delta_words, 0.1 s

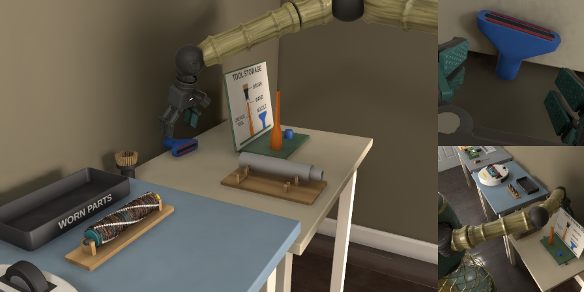R -130 385 1248, -20 94 28, -64 9 -76, 98. Camera 1230, 0 34 94, 100 1 0

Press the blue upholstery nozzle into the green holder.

R left 2 up 1 away 2 tipaway 1 ccw 2
